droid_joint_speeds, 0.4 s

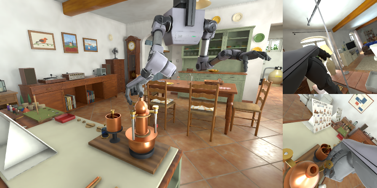R joints 33 16 53 -20 -102 112, 495 -519 262, 1 0 -100, -57 -82 -1, 24, tips 15 27 124, 22 66 126, 5 65 125, -11 40 63, -27 37 57. L joints -20 6 135 11 -35 12, 456 249 426, 66 -26 -71, -75 -13 -65, 96, tips 15 12 123, 26 -105 124, 5 -106 125, -16 -106 122, -40 -102 103. Torso joints 706. Base. Camera 1130 -641 467, -94 23 -25, 24 97 -1

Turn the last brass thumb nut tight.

[-0.77, 0.23, 1.09, 0.33, 0.85, -1.69, 0.71, 0.000, -0.003, 0.000, 0.000, 0.006, 0.000, 0.000, 0.007, 0.001, 0.000, 0.000, 0.000, 0.000, 0.000, 0.000, 0.00, 0.00, 0.00, 0.00, 0.00, 0.00, 0.00, 0.000, 0.000, 0.000, 0.000, 0.000, 0.000, 0.000, 0.000, 0.000, 0.000, 0.000, 0.000, 0.000, 0.000, 0.000, 0.000, 0.000, 0.000, 0.000]
